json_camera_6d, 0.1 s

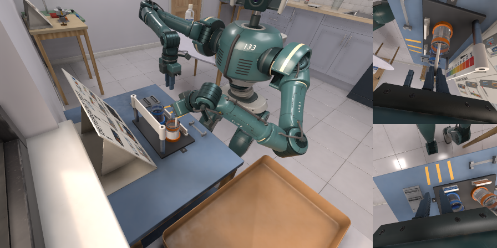R -79 -183 872, -7 74 67, 60 57 -56, 22. L -36 -53 697, -47 12 87, -80 36 -48, 7. Base. Camera 599, 7 -74 -67
{"right": {"position": [-0.079, -0.183, 0.872], "rotation": [0.796, -0.367, 0.482, 0.602, 0.567, -0.562], "gripper": 0.022}, "left": {"position": [-0.036, -0.053, 0.697], "rotation": [0.375, 0.924, 0.079, -0.797, 0.365, -0.482], "gripper": 0.007}, "base": [0.000, 0.000, 0.000]}

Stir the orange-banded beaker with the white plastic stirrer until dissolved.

{"right": {"position": [-0.080, -0.182, 0.873], "rotation": [0.796, -0.367, 0.482, 0.602, 0.567, -0.563], "gripper": 0.022}, "left": {"position": [-0.061, -0.053, 0.694], "rotation": [0.375, 0.924, 0.077, -0.798, 0.364, -0.480], "gripper": 0.000}, "base": [0.000, 0.000, 0.000]}
